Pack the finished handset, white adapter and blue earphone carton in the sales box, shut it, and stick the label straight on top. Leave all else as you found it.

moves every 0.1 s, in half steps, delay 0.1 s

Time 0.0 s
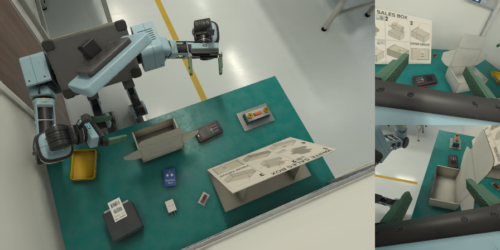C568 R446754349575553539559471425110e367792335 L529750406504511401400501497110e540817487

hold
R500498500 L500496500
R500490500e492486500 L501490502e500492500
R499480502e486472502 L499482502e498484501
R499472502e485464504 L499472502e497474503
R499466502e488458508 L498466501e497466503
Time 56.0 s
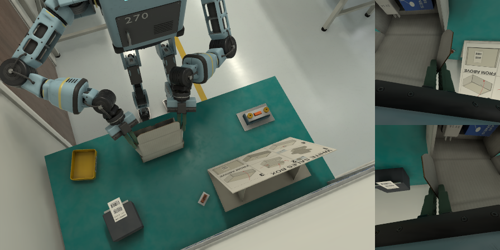C568 R463769335546569444577501564006e362721385 L506770353505568427600500507006e550760448

R504502507495538495500e533528491 L491504505496464499500
R500504508492536494500e529526494 L492506508491464498500
R498506515490532492500 L489508513487468497500
R494512524484526488500 L485514521482476497500
R492520531477518485500 L483522530476482496500
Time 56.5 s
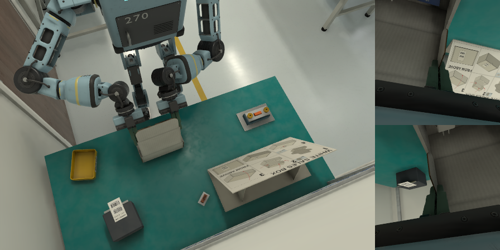C568 R463771339528558424594499533001e371732385 L503771356533558426591501541001e536765448

R489528534473508487500 L484530533471492493500e502526539
R489534534471500485500 L485536535470500490500e516524541
R490538530471498485500 L486540531470502488500
R490542525470498488500 L489542528470502488500
R493544521470498488500 L490546524470502488500
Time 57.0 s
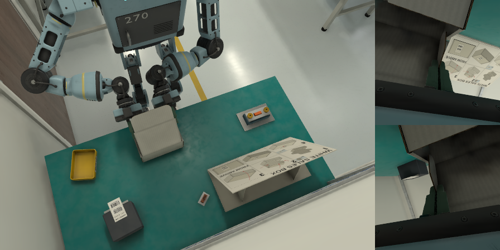C568 R460777347531532410595494531002e368742392 L500778364540532414590506544002e537770457

R496542516472498489500e507534525 L493544519472502489500
R497534511479498491500e511524516 L495538512479502491500
R500526506486498495500 L496528509486502494500
R501516502494500500500 L497518505495502497500
R502510499501500502500
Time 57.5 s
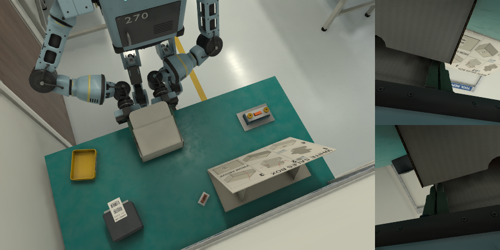C568 R458785350534507406594492534001e369750399 L498785367540507409591508541001e537773462

hold
hold
R502506499503500503525 L499508502504502501525
hold
hold
hold
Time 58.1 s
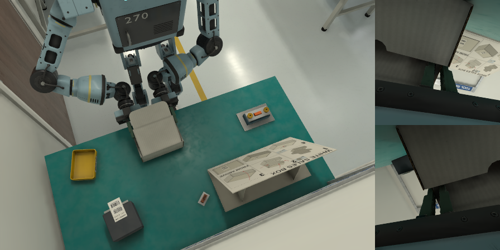C568 R458786350534507406594492534017e369751399 L498786368540508409591508540020e537773463

L499500498500500500500
hold
R495498512 L495498512
R486494533 L487494535
R482500548503496503500 L479488558499504498500e511508526
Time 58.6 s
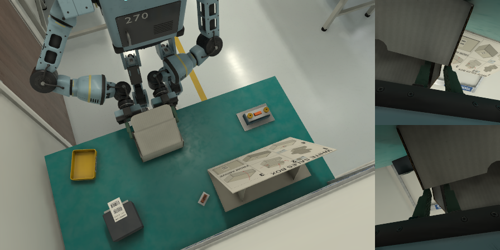C568 R458785352534508406594492534026e368751400 L497786369540508409591508540026e537774465

R485512552508488508500 L473482570500512492500e527508532
R493522543512482513500 L475478573499522488500e541504536
R499534535513476517500 L475478573498528484500e551500536
R502538529515474517500 L479474566495530483500e557492528
R502542529517474518500 L484476554497532482500
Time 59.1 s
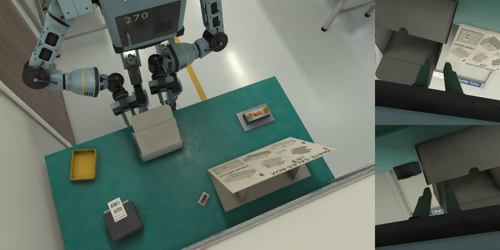C568 R455789363545519413589498545026e361747402 L491781387526505404597500526026e546775472

R501538527517472518500 L489474536497532480500
R501536525517472518500 L497476518497532480500
R499530519515474519500 L501476504495532483500
R497524513515474519500 L505480495497532482500
R495516504518474520500e486454479 L507482488497532482500e565452480
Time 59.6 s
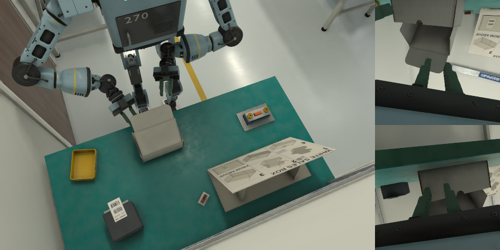C568 R456799371560540431575503566026e356740401 L489774396496500400599484496026e563768475

R491508498518476522500e491448474 L509480481497532482500e564446476
R488498487517480524500 L512478476497532482500e561442479
R483488476516486529500 L514478475497532482500e557440482
R480476464514488529500 L516480475497532482500e552438484
R477468454514488529500 L514482475497530482500e546440485
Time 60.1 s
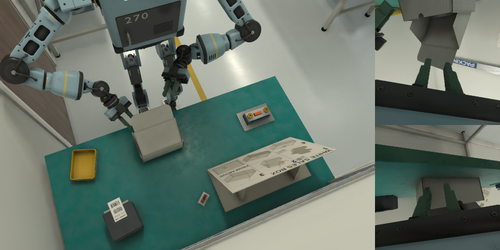C568 R452799367559565453558506581026e353722392 L492768390463500407587465466026e583750469

R476460451516490529500 L513482478498528484500
R477458453517490531500 L513484480500530484500
R477456454515488531500 L515482479499530482500
R481456460513488532500e523436477 L516478477497530482500
R483462469510486528500e520454482 L516478477498530484500
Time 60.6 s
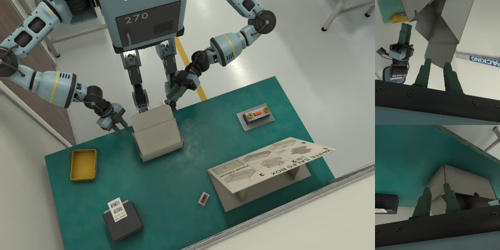C568 R446789355545583467548509587026e356705386 L495763384442506419570452446026e591738466

R489472482502482522500 L514482484498528486500
R492480488495482518500 L511486489498524486500
R496476487490480515500 L511484489498524486500
R495476489488476516500e502490499 L513486486500526484500
R493476491488474518500e501496502 L516490489500524484500
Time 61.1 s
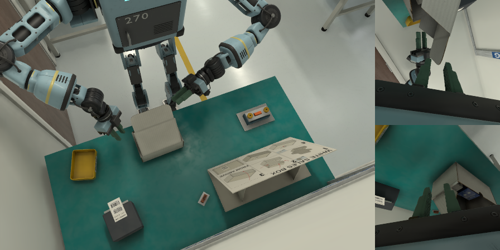C568 R444781350532590472531518593026e359696383 L498758380424513436546443433026e592738470

R496474493488472518500 L510486491497520488500
R497476497487472520500 L505492495498514494500
R498480499487472520500 L502498499
R499476498486472518500 L502496499500502500500
R499476498486474518500
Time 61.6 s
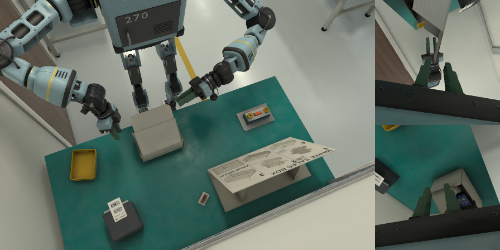C568 R443774348524592468501532595026e361692382 L501755378417520449530438427026e590742470

R498476501486474518500
R498478501488474518500
R500480500490476515500
R500484500491482513500
R499490498494488508500
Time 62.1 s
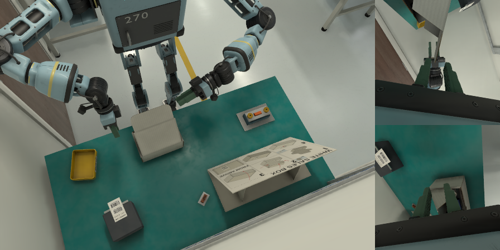C568 R442768348517591462472541587026e362688382 L501755378416520449529438427026e590742469

hold
hold
R500500500
hold
R500500500500500500540 L495504497498500499516
R500500500500500500540 L479508493493500498500
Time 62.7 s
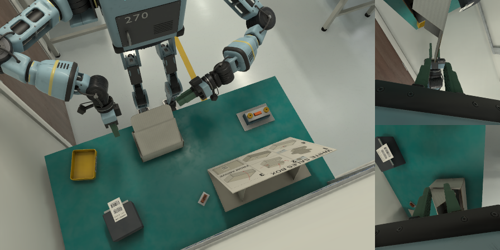C568 R442766348516591461466542584026e363687382 L501755377416520449529438427026e590742469

R500500500500500500540 L465512487493498496500
R500500500500500500527 L457514479495498497500
L458512474
L465510478
L477504484
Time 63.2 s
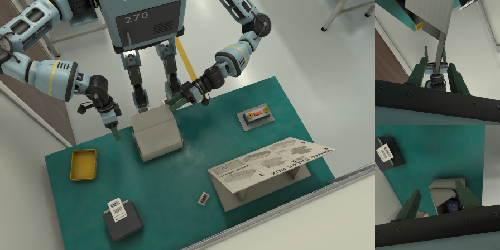C568 R442766348516591461465542584070e363687382 L491758373417519448529434430042e585744462

L488502493
hold
hold
L500500500500500500460
L500500500500500500460
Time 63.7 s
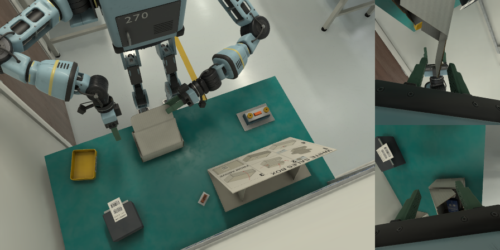C568 R442766348516591461465542584070e363687382 L489759371417519448529434430040e583744459

L500500500500500500468
hold
hold
hold
hold
L501504502495502495500
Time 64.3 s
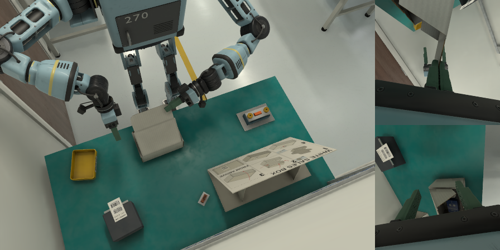C568 R442766348516591461465542584070e363687382 L489759371417519447529434430001e583744459

L499506504486502494500
L498508507478500489500
L498510507472500487500
L498512507467500486500
L498512507467500486500
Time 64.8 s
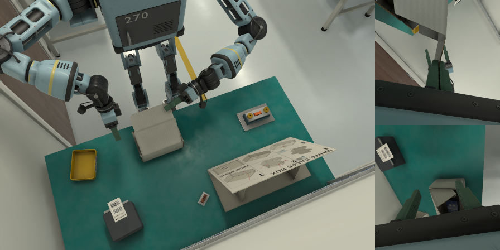C568 R442766348516591461465542584070e363687382 L488761373418515444522418447001e581750464

L497512505467500486500
L497512505467500486500
L497514505467498486500
L499514504467498486500
L501514502465500485500
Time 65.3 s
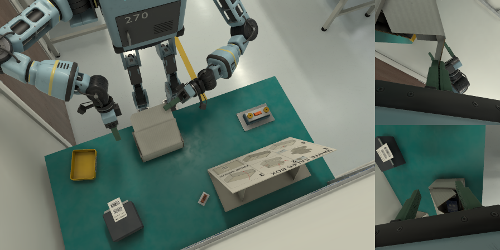C568 R442766348516591461465542584070e363687382 L488764374420508441512405472001e575758470

L500514500465500485500
L499514502467500486500
L499514502467500486500
L498514501465500487500
L499514498465500487500
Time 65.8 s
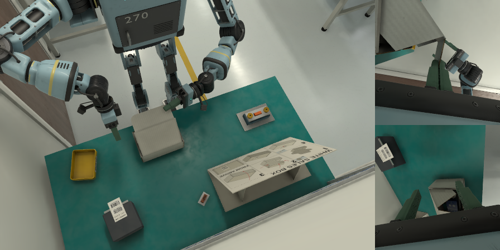C568 R442766348516591461465542584070e363687382 L488768375420498440497400507001e561770479

L499514498465500487500
L501514496467498484500
L501512496467498484500
L501512496465500487500
R517500508e518492491 L503512495467500486500
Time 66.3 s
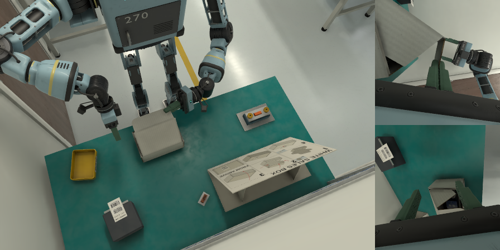C568 R442766348516591461465542584070e363687382 L488772374420490441486407535001e552775481

R537500515e538488479 L502512493470500488500
R562498522 L502508493475500490500
R579498530 L501506496481500493500
R584496533 L501500498488500495500
R581500532 L500500500
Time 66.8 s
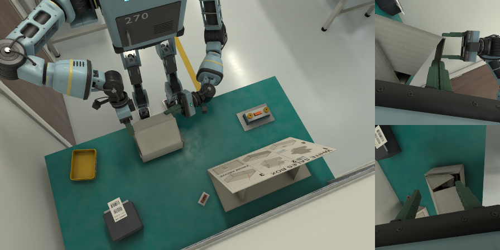C568 R457766353516591461465542584070e375685376 L488774372418484444478420555001e545777479

R571508524e577500479
R556514516
R541520507
R534522503
R521516500
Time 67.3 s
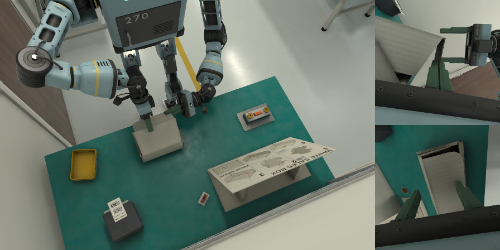C568 R473769358516591461466542584070e394687370 L488774372418484444477420556001e545777479

hold
hold
hold
hold
R500500500500500500490 L500500500500500500513
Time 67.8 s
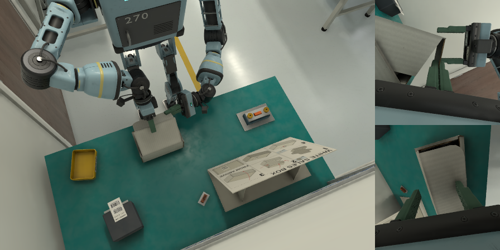C568 R475771358516591461465542584070e397688369 L488774372418484444477420556001e545777479

hold
hold
hold
L505502503
L518504512
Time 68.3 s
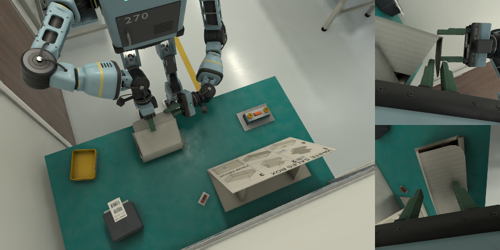C568 R475771358516591461465542584060e397688369 L489774373418484444477420556014e545777479

L531504523
L540504531
R501508498 L541506530
R503524495 L534506524
R504538493 L521504517
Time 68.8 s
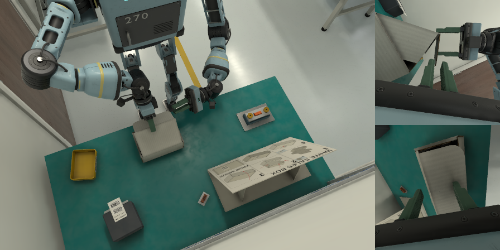C568 R475772358516591461465542584060e397688369 L498776379418485444477420556014e550777485

R506540490
R504532491
R503518495
L500500500
hold
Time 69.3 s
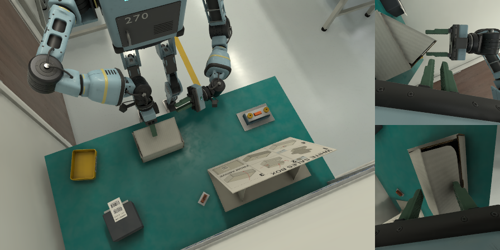C568 R476779356516591461465542584060e399694369 L499776381418484444477420556014e551777487

R500500500 L502500499
hold
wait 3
R500500500500502500478 L501500498
hold
L500500500
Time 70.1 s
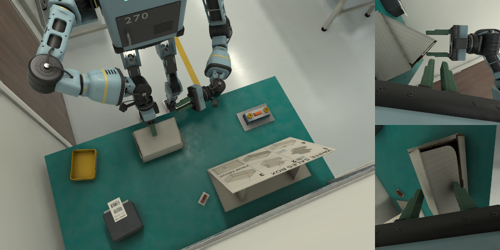C568 R476779357516591461466542584052e399694369 L500776380418484444477420556014e551777487

hold
R500502500500500500497
hold
R500504500
R502510499500498500500
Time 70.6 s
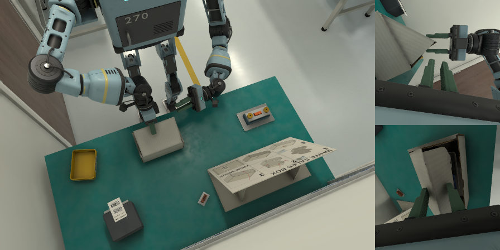C568 R476779356516591461466542584036e399694369 L500776381418484444477420556014e551777487

R500516500
R499520502
R497516505e506504500
R499510502
hold
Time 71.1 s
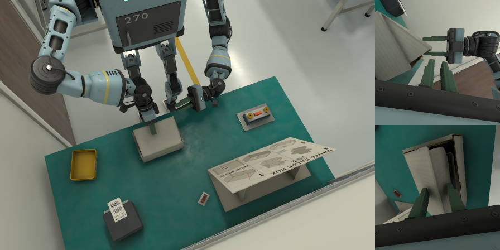C568 R476783358516591461465542584036e400696369 L500776381418484444477420556014e551777487

hold
hold
R493496512500500500508
R489492528
R488500530
R487518528
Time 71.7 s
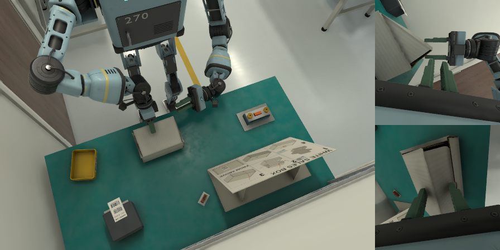C568 R474782360516590461465543584044e399695369 L500776380418484444477420556014e551776487

R489534522
R494540514
R498536507
R499530504
R501526502
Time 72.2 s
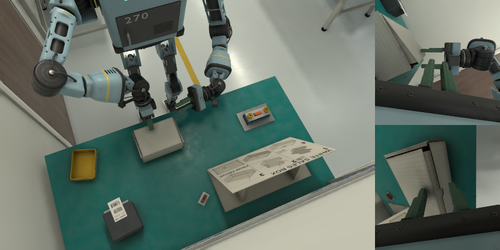C568 R472791366516591461465542584044e399702369 L500776381418484444477420556014e551776487

R500524500
R499516498
hold
hold
R496482501502500501492e499480498
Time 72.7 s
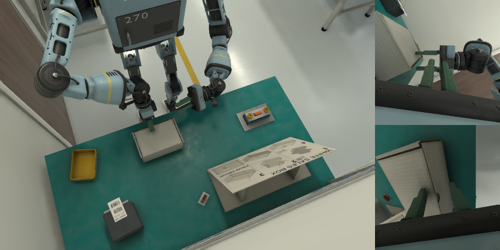C568 R472794366517590460465543583044e400704369 L500776381418484444477420556014e551776487

R491458498500500500500e487464499
R471438485488500495500
R445436474479498491500
R435452452476496488500
R438468432473496487500e394510529
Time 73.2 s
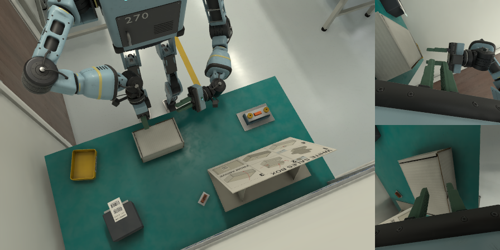C568 R466783363520586453466551579036e390697370 L500776381418484444477420556014e551776487

R444486418473496487500e405526532
R454498407472496487500e427524530
R461506403472498487500e449520524
R463510402474498488500
R465512402476496488500
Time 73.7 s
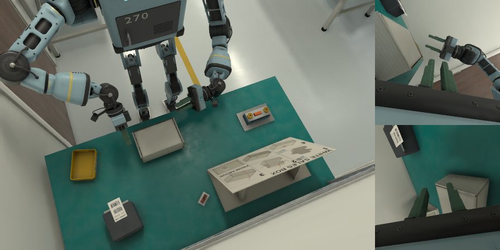C568 R451779340531568434472573562036e368701378 L500776380418484444477420556014e551776487

R465508402475496486500
R461510405476498488500
R463508404476498490500
R464506406478498487500
R466504414478496487500
